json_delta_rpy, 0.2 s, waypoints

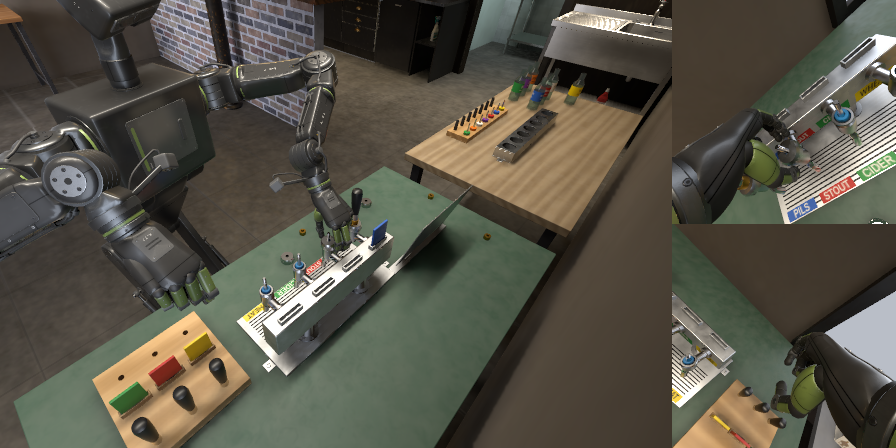R 480 -282 1138, 1 1 -100, 100 -2 1, 15, tips 17 26 106, 17 68 108, 6 43 74, -10 41 66, -22 39 59. L 528 71 971, 1 0 -100, -95 31 0, 49, tips 15 -15 125, 24 -78 126, 6 -79 125, -9 -40 64, -21 -39 58. Base. Camera 817 -447 1590, -34 64 -69, 87 49 3

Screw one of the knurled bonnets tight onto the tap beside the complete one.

{"right": {"position": {"x": 0.3, "y": 0.0, "z": -0.2}, "rotation": {"roll": -0.1, "pitch": 0.0, "yaw": 0.0}, "grip": 0.16, "thumb": {"thumb_x": 0.7, "thumb_y": -0.4, "thumb_z": 0.8}, "index": {"index_x": 0.0, "index_y": -0.1, "index_z": 0.0}, "middle": {"middle_x": 0.0, "middle_y": 0.4, "middle_z": -0.7}, "ring": {"ring_x": 0.0, "ring_y": 0.0, "ring_z": 0.1}, "little": {"little_x": 0.0, "little_y": 0.0, "little_z": -0.3}}, "left": {"position": {"x": 0.8, "y": -0.9, "z": 0.2}, "rotation": {"roll": -0.4, "pitch": 0.4, "yaw": 24.8}, "thumb": {"thumb_x": 0.0, "thumb_y": 0.2, "thumb_z": 0.0}, "index": {"index_x": 0.0, "index_y": -0.7, "index_z": 0.0}, "middle": {"middle_x": 0.0, "middle_y": -0.1, "middle_z": 0.0}, "ring": {"ring_x": -1.0, "ring_y": 0.0, "ring_z": 1.7}, "little": {"little_x": 0.0, "little_y": 0.0, "little_z": 1.3}}, "base": {"forward": 0.0, "left": 0.2, "turn_left": 0.0}}
